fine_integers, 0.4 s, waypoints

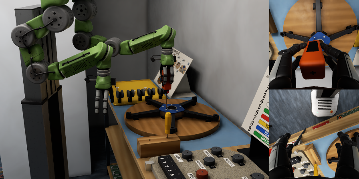R 267 -181 219, 0 0 -100, 0 100 0, 126, tips 18 -74 147, 18 74 147, -18 74 147, -18 -74 147. L 531 155 249, 1 -2 -100, -27 96 -2, 34, tips 20 22 145, 18 -27 146, -18 -24 146, -18 25 146. Base. Camera 629 -1594 782, -15 94 -32, 99 15 -1
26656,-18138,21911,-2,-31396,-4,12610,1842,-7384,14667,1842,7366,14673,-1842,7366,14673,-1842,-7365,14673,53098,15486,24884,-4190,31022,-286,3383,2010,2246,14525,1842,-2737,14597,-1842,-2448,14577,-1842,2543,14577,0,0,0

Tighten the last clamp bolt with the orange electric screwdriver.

26651,-18108,21925,0,-31406,5,12610,1842,-7381,14669,1842,7362,14674,-1842,7362,14674,-1842,-7362,14675,53197,15516,24765,-4157,30989,-330,1870,1873,-608,13266,1842,1654,12391,-1842,1558,12469,-1842,-1666,12456,-20,46,5
